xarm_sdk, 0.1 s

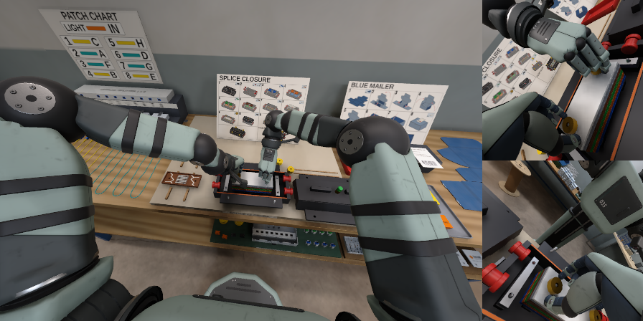R 482 -53 98, 0 0 -100, -98 18 0, 20, tips 12 17 104, 13 62 105, 5 37 62, -8 34 55. L 478 59 98, 0 -1 -100, -94 34 -1, 18, tips 13 -18 104, 13 -61 105, 6 -36 62, -8 -33 55. Base. Head 6 49. Camera 133 9 582, 65 7 -75, 10 -99 0
right.set_servo_cartesian([482.2, -53.1, 97.6, 180.0, 0.0, -100.2])
right.set_gripper_position(208)
right.move_thumb(12.1, 16.8, 104.3)
right.move_index(12.6, 61.7, 105.0)
right.move_middle(5.4, 36.5, 61.8)
right.move_ring(-8.5, 33.9, 55.2)
left.set_servo_cartesian([477.8, 58.8, 98.0, -179.6, -0.2, -109.7])
left.set_gripper_position(194)
left.move_thumb(12.6, -17.7, 104.4)
left.move_index(12.9, -61.1, 105.0)
left.move_middle(5.6, -36.3, 62.0)
left.move_ring(-8.3, -33.4, 55.3)
base.move(0.0, 0.0, 0.0)
head.move(5.9, 48.8)

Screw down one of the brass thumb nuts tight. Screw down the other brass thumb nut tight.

right.set_servo_cartesian([481.5, -53.9, 96.9, 179.9, -0.1, -94.7])
right.set_gripper_position(213)
right.move_thumb(12.2, 16.4, 104.3)
right.move_index(12.5, 61.6, 105.0)
right.move_middle(5.4, 36.6, 62.0)
right.move_ring(-8.5, 33.9, 55.3)
left.set_servo_cartesian([478.2, 57.6, 98.8, -179.5, 0.1, -104.0])
left.set_gripper_position(196)
left.move_thumb(12.8, -18.3, 104.4)
left.move_middle(5.6, -36.4, 61.7)
left.move_ring(-8.3, -33.5, 54.9)
